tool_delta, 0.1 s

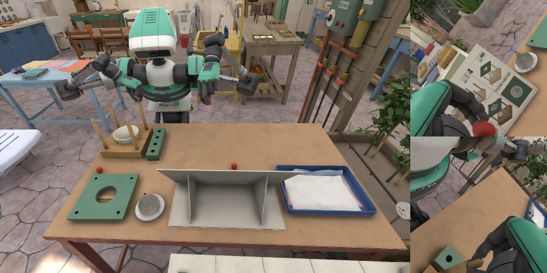R -351 458 866, 2 100 -4, 99 -1 16, 0, tips 16 36 124, 16 57 125, 7 45 63, -10 43 56, -22 42 51. L -4 370 683, 9 99 -15, 35 11 93, 17, tips 15 -29 124, 24 -60 125, 6 -61 125, -10 -43 56, -22 -42 51. Base. Camera 696, -2 63 77, 100 3 0

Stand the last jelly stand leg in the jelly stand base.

R500500508500500500500t503513496i502487495r500500500l500500500 L500499500500500500485t501480494i499509497m500511495r500500500l500500500 B500500500
